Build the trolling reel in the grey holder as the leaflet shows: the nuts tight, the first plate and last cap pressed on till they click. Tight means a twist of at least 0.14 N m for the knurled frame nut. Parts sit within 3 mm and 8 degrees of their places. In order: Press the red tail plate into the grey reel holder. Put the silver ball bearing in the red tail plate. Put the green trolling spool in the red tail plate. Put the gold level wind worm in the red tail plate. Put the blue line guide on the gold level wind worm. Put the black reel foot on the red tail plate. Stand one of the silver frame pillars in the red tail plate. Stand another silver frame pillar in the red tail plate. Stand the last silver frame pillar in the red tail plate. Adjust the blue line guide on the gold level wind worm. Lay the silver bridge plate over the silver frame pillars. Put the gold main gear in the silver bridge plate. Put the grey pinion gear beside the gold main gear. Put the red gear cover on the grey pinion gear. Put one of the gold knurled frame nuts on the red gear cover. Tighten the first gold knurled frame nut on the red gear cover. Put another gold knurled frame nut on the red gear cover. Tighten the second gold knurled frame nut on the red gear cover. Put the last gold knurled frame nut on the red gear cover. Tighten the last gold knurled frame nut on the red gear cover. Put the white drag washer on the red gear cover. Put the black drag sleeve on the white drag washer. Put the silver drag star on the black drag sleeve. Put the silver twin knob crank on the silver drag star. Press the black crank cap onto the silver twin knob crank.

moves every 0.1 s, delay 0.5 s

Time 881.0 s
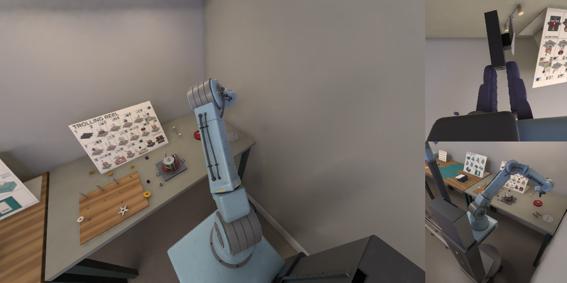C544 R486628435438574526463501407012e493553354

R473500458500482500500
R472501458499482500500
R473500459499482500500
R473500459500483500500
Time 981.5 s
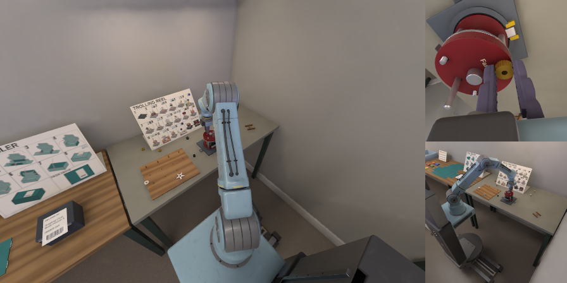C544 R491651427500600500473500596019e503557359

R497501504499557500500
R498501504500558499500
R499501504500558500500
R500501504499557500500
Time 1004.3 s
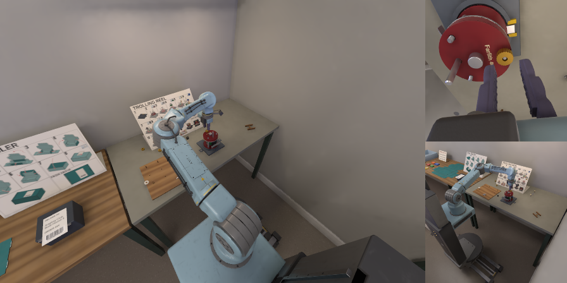C544 R493644427500600501435500576026e453592355

Re505487499
Re508477497
Re509476497
Re510478498
Re511479498
R500499500
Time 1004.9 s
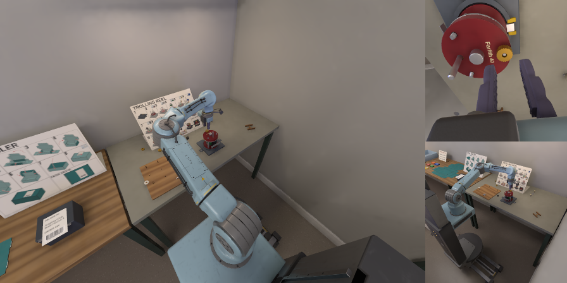C544 R493643427501600501435500576026e454589355

hold
hold
hold
R492500498500494500500
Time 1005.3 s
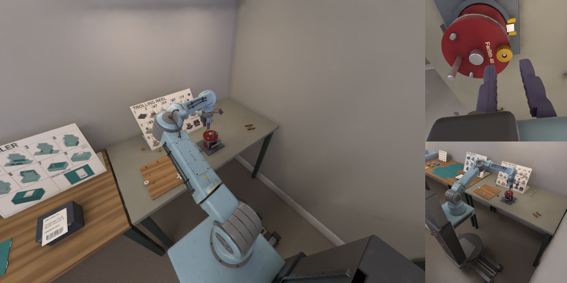C544 R493643427500600500435500576026e458580354

R484500496500487500500e489504493
R476500495500480500500e483510491
R473501495500474500500e485505489
R471500495500470500500
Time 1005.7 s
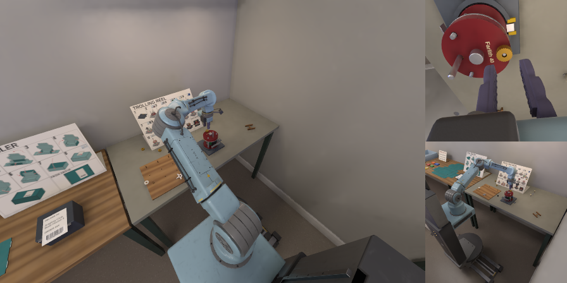C544 R493643427501600501435500576026e458579354

R472500495500470500500
R473501496500469500500
R472501496500468500504
R473501496500468500500
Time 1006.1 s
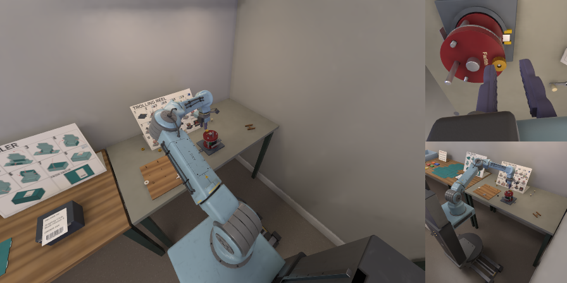C544 R485643425500600501420500560026e453581350

R473501496500467500500
R474502497500467500500
R474503497500468500500
R474504497500468500500
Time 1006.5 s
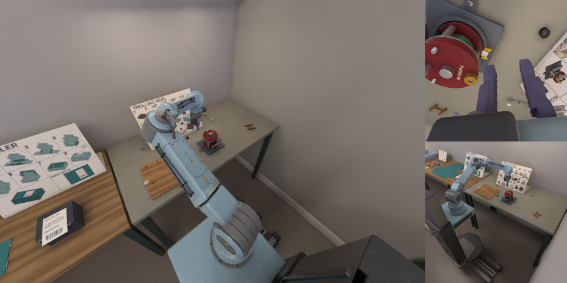C544 R473643423501600501402500517026e451577345

R474504496500467500500
R474504497500467500500
R474504496499468500500
R473505496499467500500
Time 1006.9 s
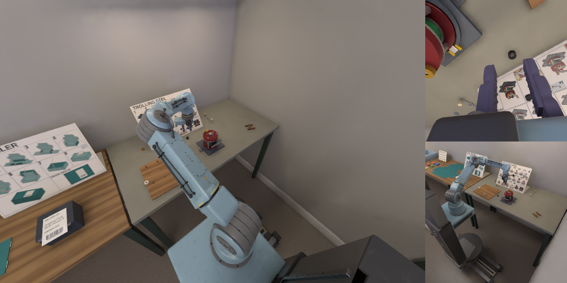C544 R461644422501600501405501469030e450574343

R473506496500467500500
R473507495500467500500
R473508494500468500500
R473509494500468500500
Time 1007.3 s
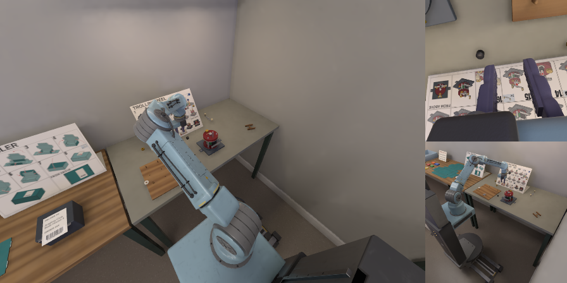C544 R450646421501600501432501427030e450572342

R473509494500468500500
R473510494500468500500
R473512493500468501500
R473514492500469500500
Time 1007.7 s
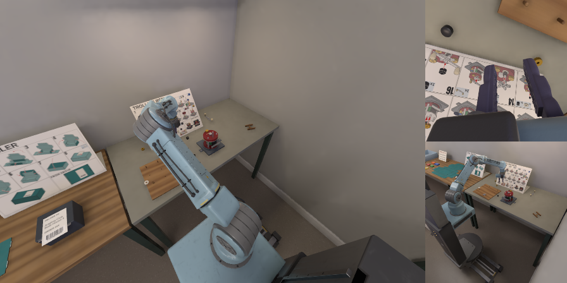C544 R438649419501600501475501403030e450573342

R474516492500469500500
R474519492499469500500
R476521492500470500500
R480524493500473500500
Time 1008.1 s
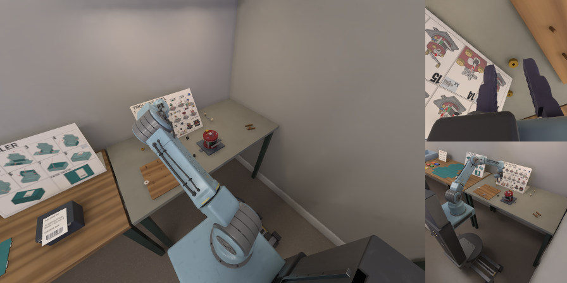C544 R426653416501600501524501403030e448576342

R485524495500477500500
R492521497500483500500
R496514498500489500500
R499507499500495500500
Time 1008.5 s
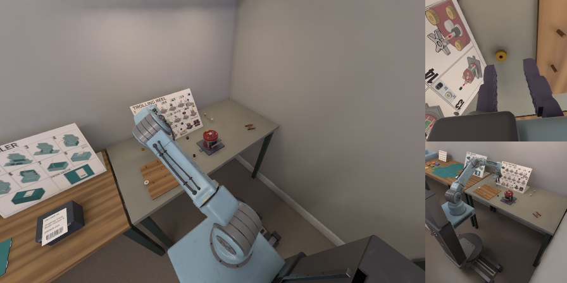C544 R415661413501600501565500424030e446582343

R500502500
hold
hold
R500503500
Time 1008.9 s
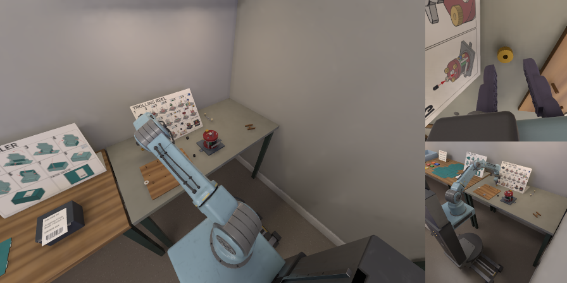C544 R409670411501600501585500448030e445587345

R500507500
R500511500
R500511500
R500509500
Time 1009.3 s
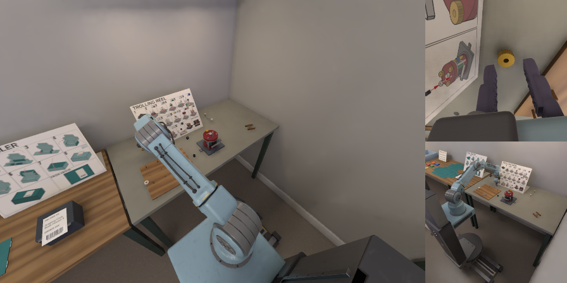C544 R409671411500600501587500450030e445587345

R500505500
R501502500
R502501499
hold
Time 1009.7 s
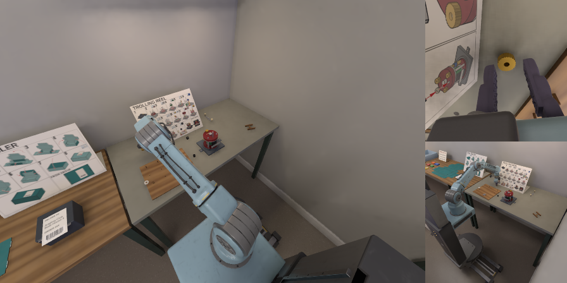C544 R409674411501600501587500450030e444589346

hold
hold
R500500500500499500484
hold
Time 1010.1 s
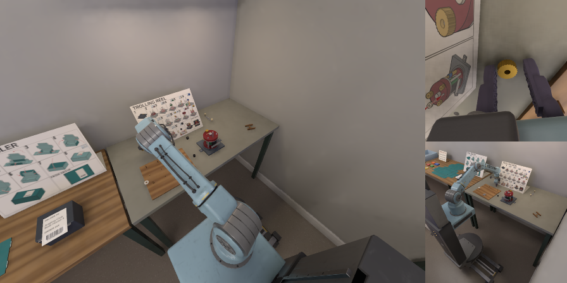C544 R409676411501600501587500450030e444590346

hold
hold
hold
R500499500500500500492
hold
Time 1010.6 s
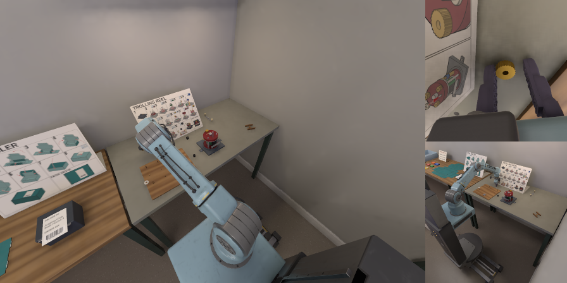C544 R409676411500600501587500451024e444590346

hold
hold
hold
R500489500500498500500
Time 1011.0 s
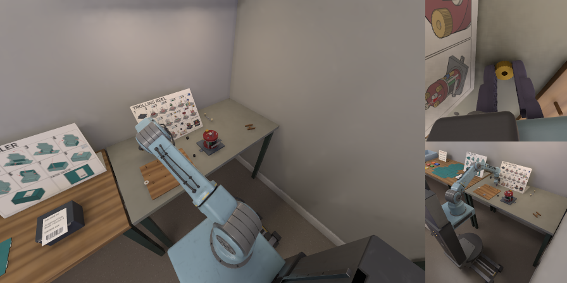C544 R409676411500600501587500451019e444590346

R501478500500494500500
R505469499500485500500e506478495
R510467499500477500500e509473496
R515469498500472500500
R519471498500470500500
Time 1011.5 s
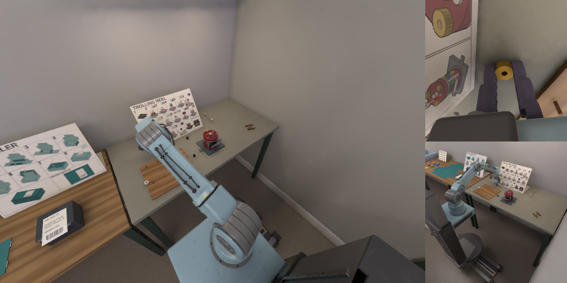C544 R410676411501600501587500451018e445589346

R522475498500469500500
R524479499500468500500
R525482499500468500500
R526484499500467499500
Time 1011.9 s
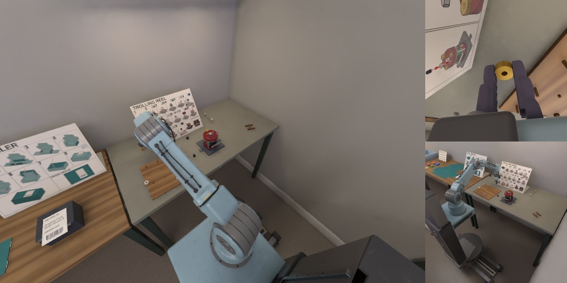C544 R412663410500600501597500475018e449578344

R527485499500466499500
R528487499499467500500
R528488499500467500500
R528489499500466500500
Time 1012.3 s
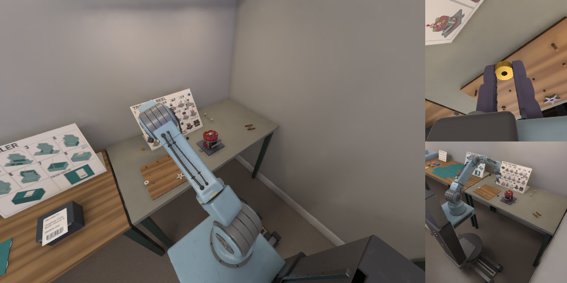C544 R422653409500600501598500522018e458566344

R529491499500466500500
R530492501500466500500
R530493501500466500500
R529494501500466500500
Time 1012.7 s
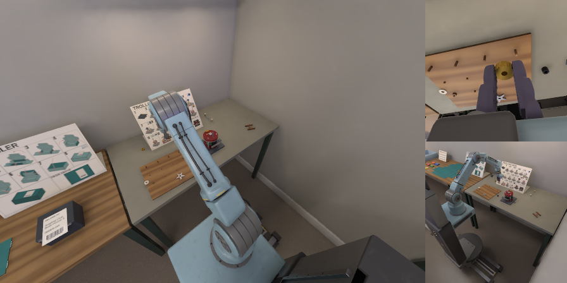C544 R434647409500600501575500566018e469557345

R531494501500467500500
R531494501500467500500
R530496502500467500500
R531497503500466500500
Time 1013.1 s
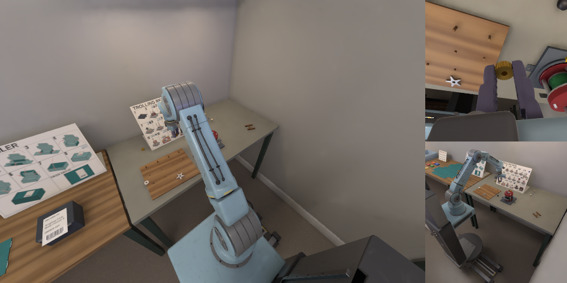C544 R447643409500600501533499594018e481550346

R532498503500466500500
R533498503500467500500
R533499503500468500500
R533500503500468500500
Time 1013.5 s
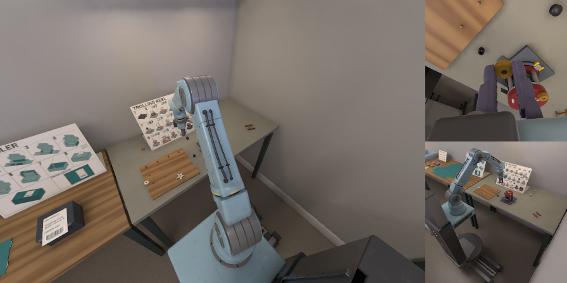C544 R460641409500600501483499599018e493546347

R535503503500468500500
R534506504500469500500
R531511504500473500500
R528514503499476500500
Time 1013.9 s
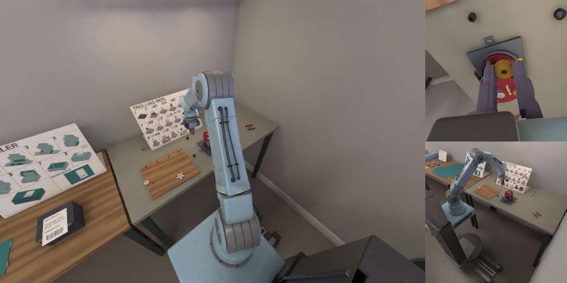C544 R474640410500600501438499579018e505544348

R519514502500483500500
R509512501500489500500
R503507500500494500500
hold
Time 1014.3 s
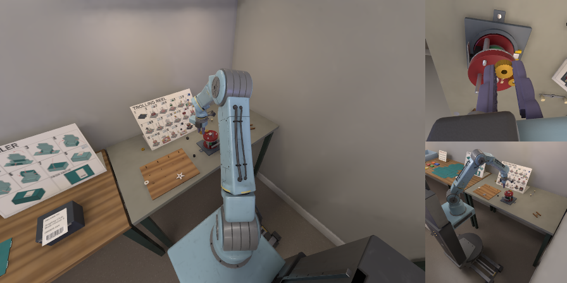C544 R488642411500600501409500542018e516545350

R500500500
hold
hold
R499502500
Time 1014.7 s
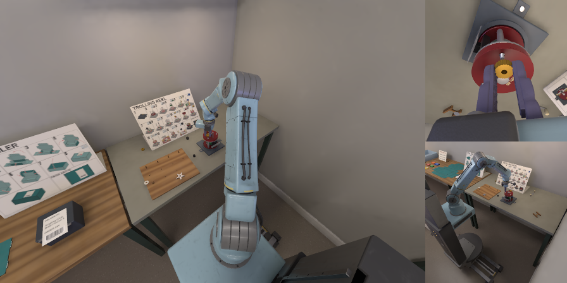C544 R495647412500600500402500520018e520547352

R499505500501500499500
R499508500
R500509499
R501507500
hold
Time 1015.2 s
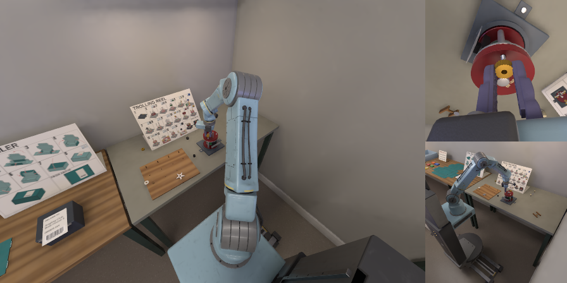C544 R495648412500600500402500520018e520547352

hold
R499500499500515500500
R498500498499531501500
R497500498499544501500
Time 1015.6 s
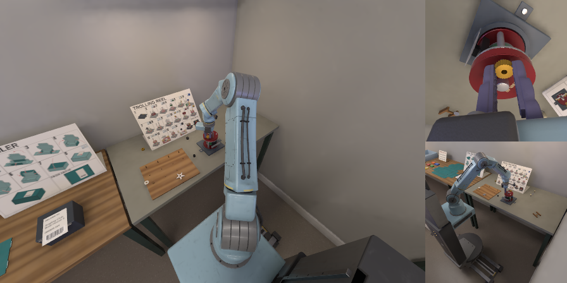C544 R495651412501600501402501520018e520549353

R497500497500552500500
R496500498500557500500e475496493
R495500499500559500500e474497494
R495500500500557499500
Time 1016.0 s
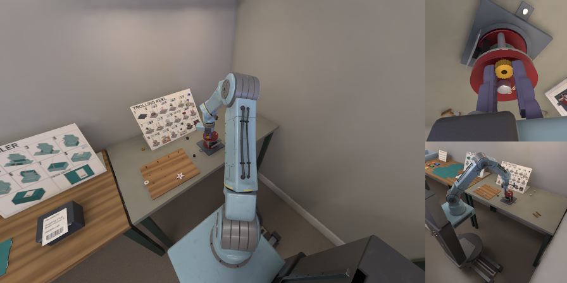C544 R495651411501600501406500534018e518548353

R495500500500558500500
R495500502500559500500
R496500502500558500500
R496500503500558500500
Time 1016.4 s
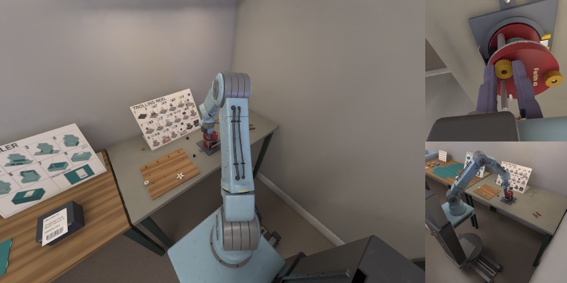C544 R494651410500600500458500591018e509546351

R497500504500558500500
R498500504500557500500
R499500505500559500500
R500500505500558500500
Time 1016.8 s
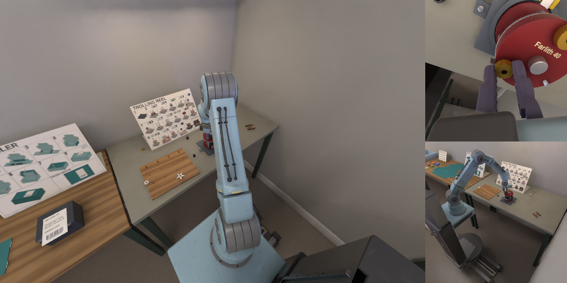C544 R492651410500600500542500591018e499546349

R501500505500558500500e474510499
R502500504500557500500
R502500504500557500500
R503500503500557500500
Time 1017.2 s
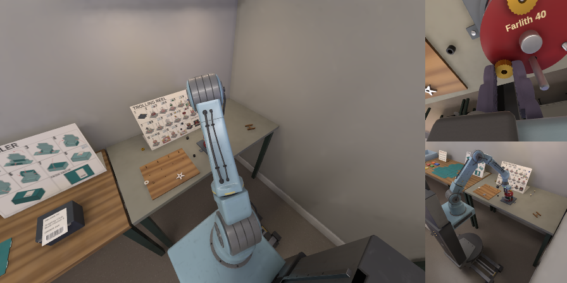C544 R491651412500600501596500527018e490549348

R504500502500557500500
R504500501500558500500
R504500500500559500500
R504500499500558500500
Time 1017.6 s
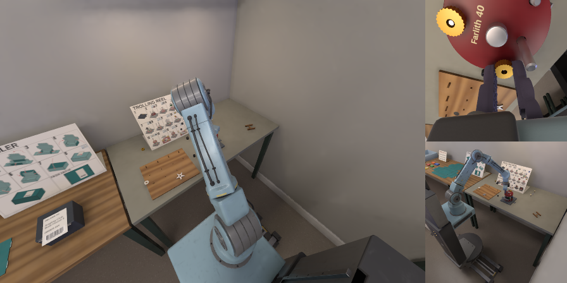C544 R491651414500600501582500443018e479553348

R504500499500557500500
R504500498500558500500e476521499
R503500497500558500500e476523498
R502500496500558500500
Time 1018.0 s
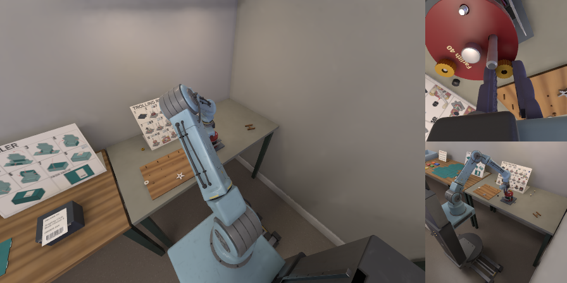C544 R493651414501600501511501401018e470559347

R501500496500558500500
R500500496500558500500
R500500496500557500500
R499500496500558500500
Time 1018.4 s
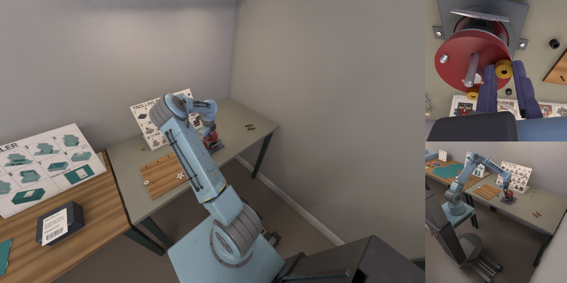C544 R495651414501600500431501428018e460567347

R498500497500555500500
R497500497501549500500
R498500498501538500500
R499500499500521500500
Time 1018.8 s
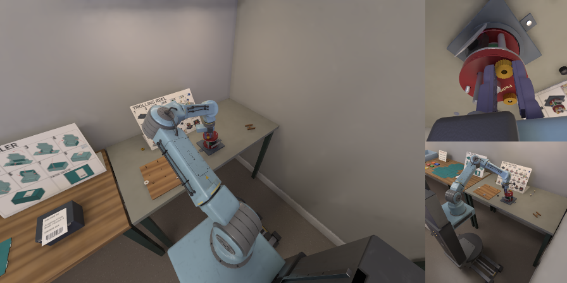C544 R495650412501600500400501506018e451577346

R499500500500506500500
R500500500500501500500
hold
R500500500500499500510
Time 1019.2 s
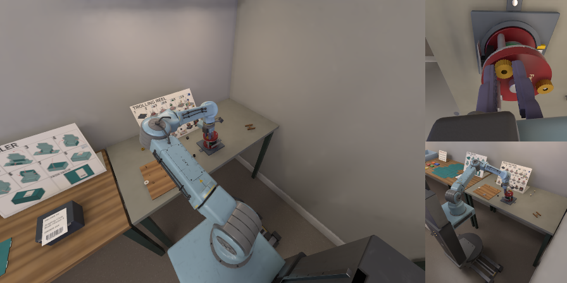C544 R494650410500600501432500574018e445587346

R500500500500499500507
hold
hold
R500500501500497500500
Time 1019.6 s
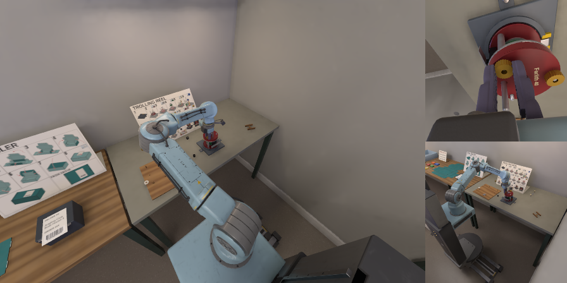C544 R494650410500600501442500582018e445588346

R502501500500485500500
R504502500500471500500
R505502502500457500500
R504501504500448500500e515477503
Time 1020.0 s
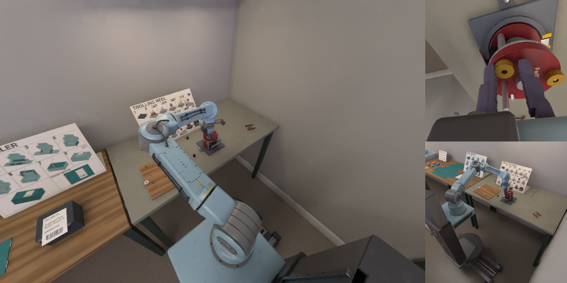C544 R494650410500600501442500582025e445588346

R503500506500443500500
R501500506500444500500
R500499506500443500500
R498499506500443500500
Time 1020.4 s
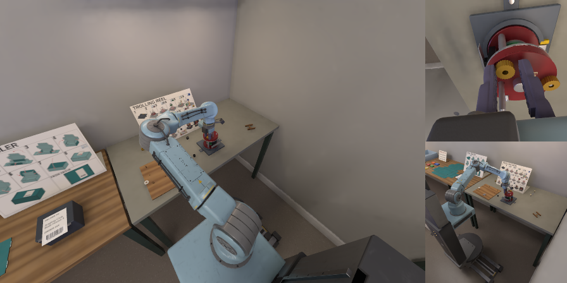C544 R495651410500600501421500562025e448583346

R497500506500443500500
R496500505500444500500
R495499503500444500500
R494499502500444500500
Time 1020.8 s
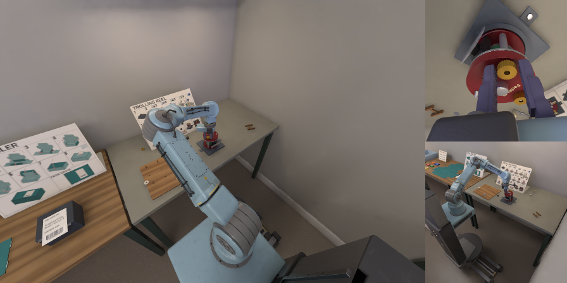C544 R496651413500600501401501483025e456572347

R494500501500444500500
R494500500500444500500
R494500499500443500500
R495500498500443500500
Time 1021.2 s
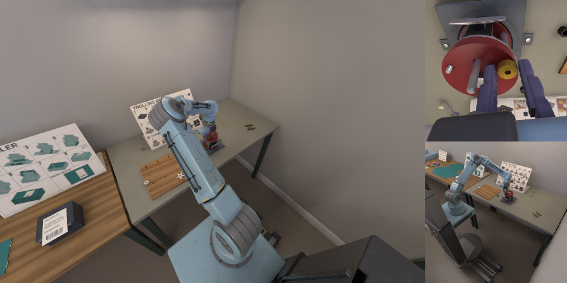C544 R495651415500600501448501415025e465563348

R495500496500444500500e517489500
R496499495500444500500
R497500494500444499500
R499500494500444499500
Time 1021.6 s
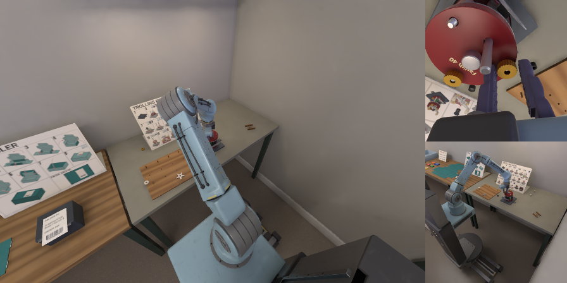C544 R492651415500600501529501404025e475556348

R499500494500444500500
R500500494500444500500
R503500494500445500500
R503500495500444500500
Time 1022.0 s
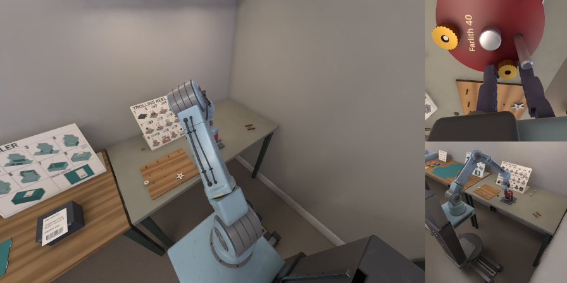C544 R490651414500600501591500459025e483551348

R504500496500444500500
R505500497500444500500
R506500497500445500500
R507500499500444500500
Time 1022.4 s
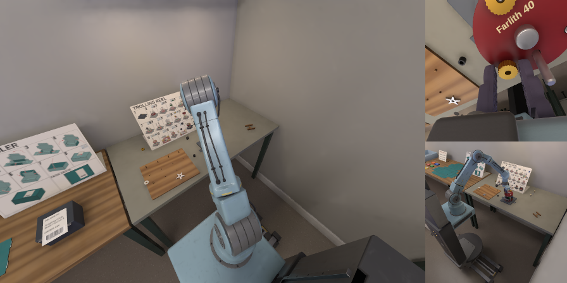C544 R490651411501600501591499541025e493548348

R506500500500444500500
R506500502500444500500
R505500503500444500500
R504500504500446500500e518504505
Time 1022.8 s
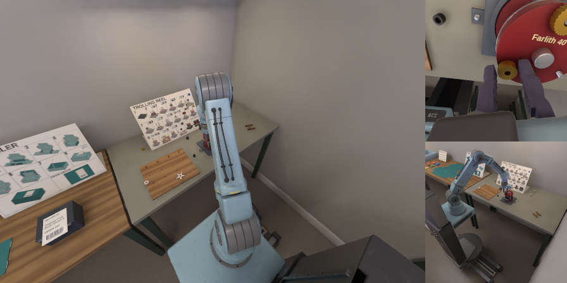C544 R492651409500600501530499595025e503546350

R503500504500454500500e514504504
R501500503500465500500
R500500502499480500500
R500500501
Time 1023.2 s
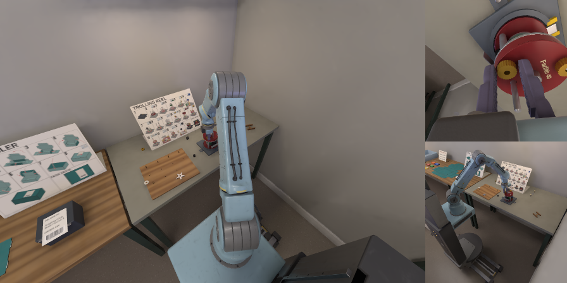C544 R494651410501600501448500586025e513547351

R500500500500499500500
R500500500
R500500500500500500489
hold
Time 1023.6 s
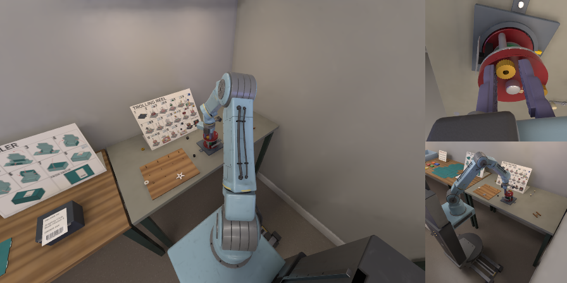C544 R495651411501600501408500540025e518548353

hold
hold
hold
hold
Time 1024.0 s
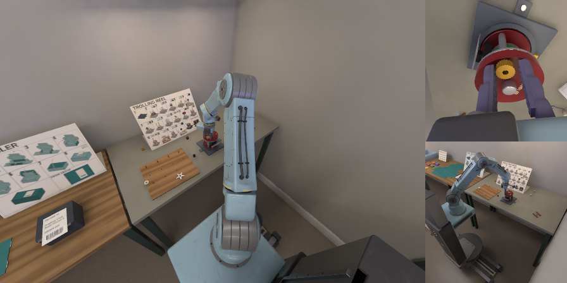C544 R495651411501600500407500537025e518548353

R501500500500501500490
hold
R501500500500502500500
R500500499500514500500
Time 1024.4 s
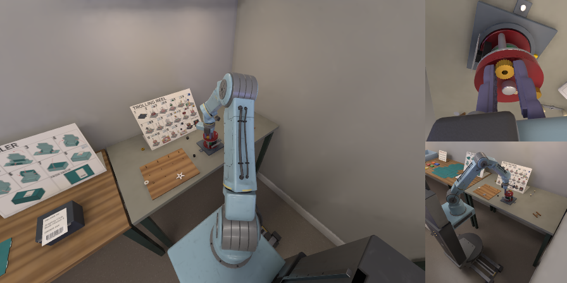C544 R495651411501600500407500537020e518548353

R498500498500529500500
R497500498500543500500
R496500497500552500500
R496500498501556500500
R495500499500556500500
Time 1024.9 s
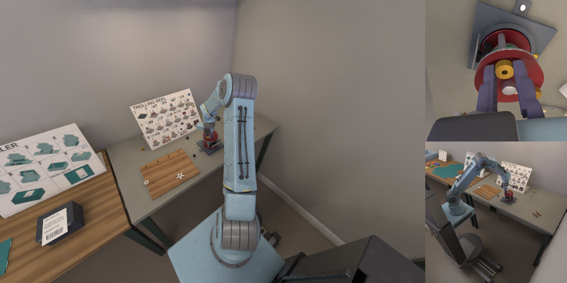C544 R495651411501600500409500541019e517548353

R495500500500556500500
R495501501501556500500
R496500502500556500500
R496500502500557500500
